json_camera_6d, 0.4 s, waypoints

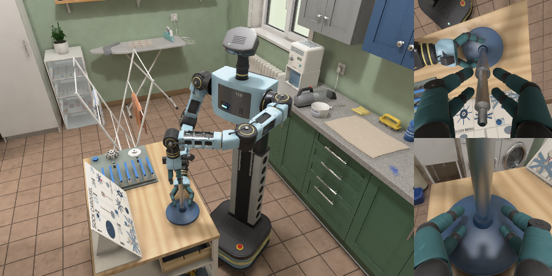R -122 323 1481, 6 90 -43, -100 4 -4, 55, tips 19 -36 131, 19 36 131, -19 36 131, -19 -36 131. L -143 183 1358, 1 82 57, 8 57 -82, 29, tips 18 23 131, 19 -22 131, -19 -22 131, -19 22 131. Base. Camera 1155, -1 -82 -57
{"right": {"position": [-0.122, 0.323, 1.481], "rotation": [0.020, -0.431, -0.902, -0.998, 0.043, -0.043], "gripper": 0.055, "thumb": [0.019, -0.036, 0.131], "index": [0.019, 0.036, 0.131], "middle": [-0.019, 0.036, 0.131], "ring": [-0.019, -0.036, 0.131]}, "left": {"position": [-0.143, 0.183, 1.358], "rotation": [0.997, -0.055, 0.058, 0.079, 0.570, -0.818], "gripper": 0.029, "thumb": [0.018, 0.023, 0.131], "index": [0.019, -0.022, 0.131], "middle": [-0.019, -0.022, 0.131], "ring": [-0.019, 0.022, 0.131]}, "base": [0.000, 0.000, 0.000]}

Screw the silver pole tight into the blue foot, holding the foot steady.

{"right": {"position": [-0.123, 0.326, 1.484], "rotation": [0.017, -0.420, -0.907, -0.999, 0.034, -0.035], "gripper": 0.056, "thumb": [0.019, -0.036, 0.131], "index": [0.019, 0.037, 0.131], "middle": [-0.019, 0.040, 0.131], "ring": [-0.019, -0.038, 0.131]}, "left": {"position": [-0.137, 0.190, 1.347], "rotation": [0.695, -0.419, 0.584, 0.719, 0.394, -0.573], "gripper": 0.029, "thumb": [0.018, 0.023, 0.131], "index": [0.019, -0.023, 0.131], "middle": [-0.019, -0.022, 0.131], "ring": [-0.019, 0.022, 0.130]}, "base": [0.000, -0.001, 0.001]}
